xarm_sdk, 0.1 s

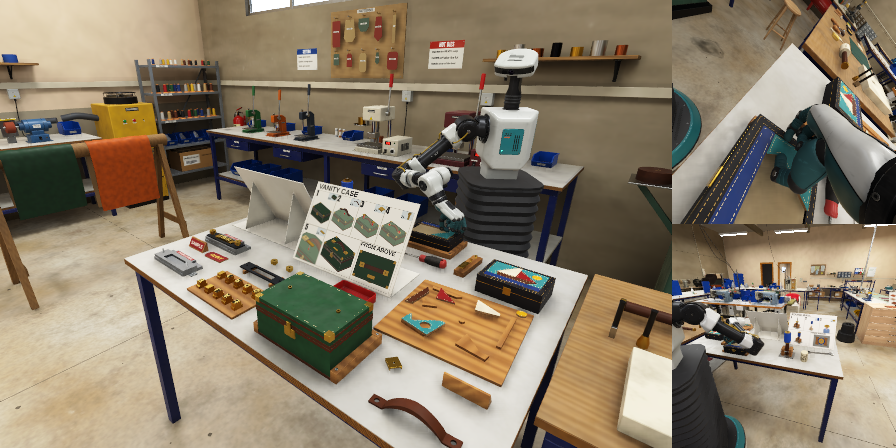R 371 -267 877, 1 0 -100, 53 85 0, 11, tips 18 28 107, 18 64 108, 7 45 63, -10 43 56, -22 42 51. Base. Camera 1750 -568 1457, -92 -10 -37, -11 99 0
arm.set_servo_cartesian([371.4, -267.3, 877.4, 179.8, 0.5, 148.0])
arm.set_gripper_position(98)
arm.move_thumb(17.7, 28.3, 107.2)
arm.move_index(18.0, 63.6, 108.3)
arm.move_middle(6.6, 45.1, 62.9)
arm.move_ring(-10.4, 42.7, 56.1)
arm.move_little(-21.9, 41.8, 51.1)
base.move(0.0, 0.0, 0.0)

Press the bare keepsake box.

arm.set_servo_cartesian([372.3, -266.2, 876.2, 179.9, 0.5, 147.9])
arm.set_gripper_position(0)
arm.move_thumb(16.7, 34.8, 103.5)
arm.move_index(19.5, 55.1, 104.1)
arm.move_middle(6.6, 45.2, 62.8)
arm.move_ring(-10.5, 42.8, 55.8)
arm.move_little(-21.5, 41.9, 51.1)
